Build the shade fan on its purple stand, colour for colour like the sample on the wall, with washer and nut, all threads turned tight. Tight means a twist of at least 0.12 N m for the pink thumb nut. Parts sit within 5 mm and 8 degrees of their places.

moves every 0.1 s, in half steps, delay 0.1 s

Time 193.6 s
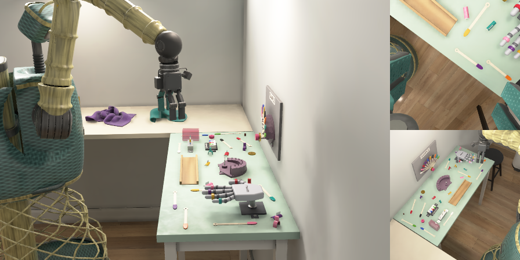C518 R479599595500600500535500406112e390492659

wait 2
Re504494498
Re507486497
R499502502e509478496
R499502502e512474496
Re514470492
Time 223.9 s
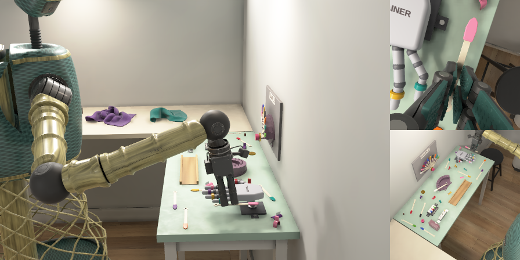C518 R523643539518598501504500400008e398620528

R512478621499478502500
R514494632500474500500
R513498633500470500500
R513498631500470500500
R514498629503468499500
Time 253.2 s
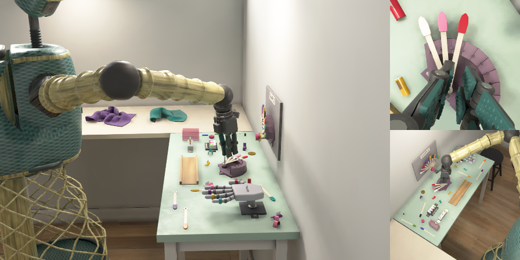C518 R529648643515598508546500411015e441563552

R424494410500584500500e417578422
R422500409500594500500e415600425
R421500411499600502500e422614440
R422502413499602502500e426626452
R424502415499602502500e427634462
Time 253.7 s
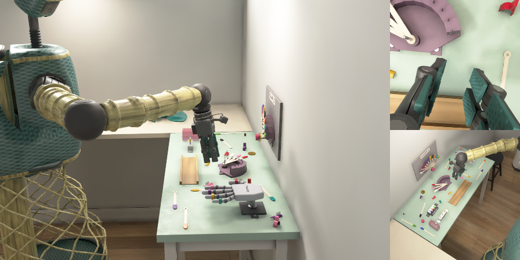C518 R509647619517598495463501407036e419592533

R425502413499600502500e433630479
R421502411496600502500
R419500411496598502500
R424504417498586503500
R438506433499564502500
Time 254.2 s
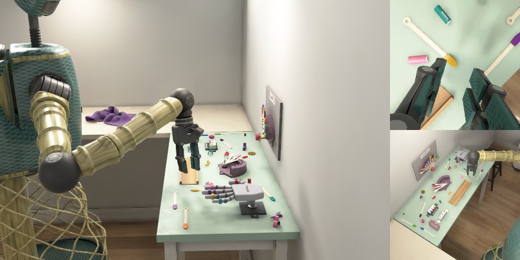C518 R489647596506599485405501469036e399626530

R450508445497548501500e445534494
R461514457496536502500e453494485
R475520475498522503500e466476483
R490520489499510502500e480478490
Re492488495
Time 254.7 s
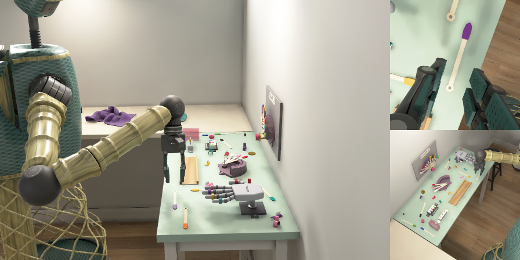C518 R480652586501599483400500497036e387628527

R498502499
hold
hold
R498512496500500500479e490490496
R497526489e482476491
R498542492e480464487
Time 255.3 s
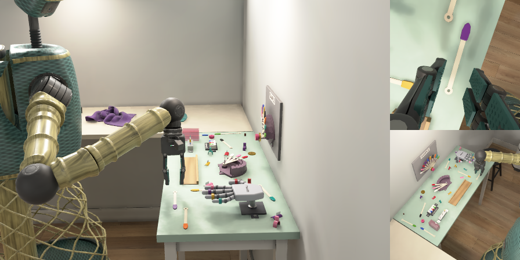C518 R480654585500599483400500497036e385625526

R499552497e485472490
R500544500e490488496
R499528502e493504500
R499514502
R499508502
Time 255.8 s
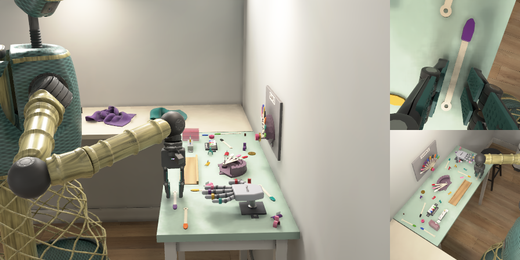C518 R480664584501599483400500497015e383622525

hold
hold
R500506500499500502493
hold
hold
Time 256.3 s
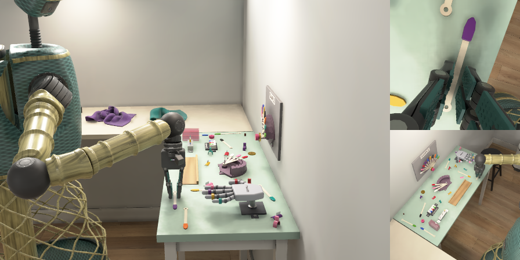C518 R480664584500599483400500497009e383622525

R497506501498500499497
hold
hold
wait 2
R498488499
R501464503500498500500e507480497
